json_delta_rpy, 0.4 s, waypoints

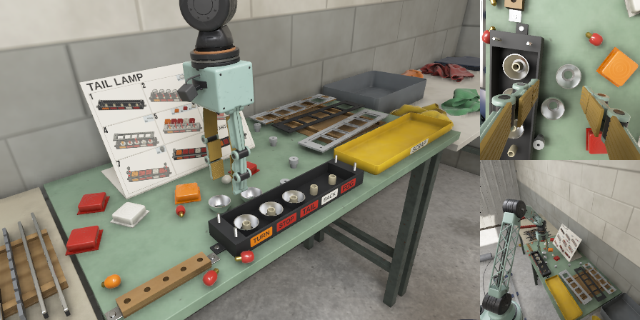R 768 24 86, -2 0 -100, 75 -66 -2, 73. Base. Camera 606 619 444, 19 -86 -46, -98 -19 -5

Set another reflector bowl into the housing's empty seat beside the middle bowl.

{"arm": {"position": {"x": 21.7, "y": 3.7, "z": -21.9}, "rotation": {"roll": 0.2, "pitch": -1.2, "yaw": 0.1}}, "base": {"forward": -0.1, "left": -0.1, "turn_left": 0.0}}
